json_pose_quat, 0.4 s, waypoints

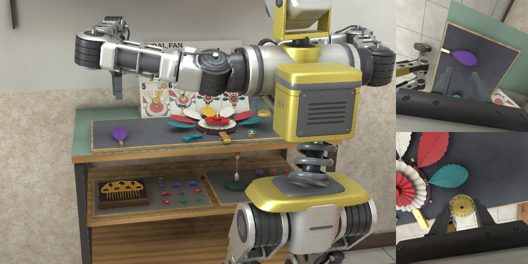R 401 -53 87, 0 0 -100, -2 -100 0, 49. L 424 431 164, 1 0 -100, 99 10 1, 40. Base. Camera -1064 510 561, 92 -21 -34, -22 -98 1
{"right": {"position": [0.401, -0.053, 0.087], "rotation": [0.001, -1.000, 0.008, -0.002], "gripper": 0.049}, "left": {"position": [0.424, 0.431, 0.164], "rotation": [0.002, 0.670, 0.742, 0.002], "gripper": 0.040}, "base": [0.000, 0.000, 0.000]}

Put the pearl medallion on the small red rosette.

{"right": {"position": [0.444, 0.053, 0.093], "rotation": [0.000, -1.000, 0.009, 0.001], "gripper": 0.047}, "left": {"position": [0.424, 0.433, 0.163], "rotation": [0.005, 0.669, 0.743, 0.001]}}
